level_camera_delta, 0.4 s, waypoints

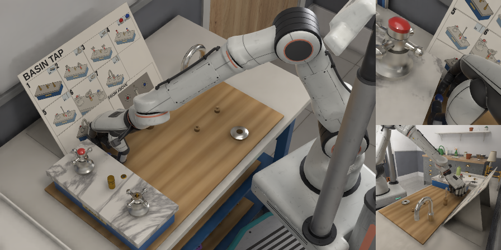R -216 1342 1065, -8 99 -11, -77 1 64, 6, tips 24 46 154, 25 85 157, 9 61 105, -14 57 94, -30 56 85. Camera 1352, 1 75 66, 100 -1 0

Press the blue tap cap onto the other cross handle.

R500500500500500500494t501509496i502492496m500500491r500500493l501501493
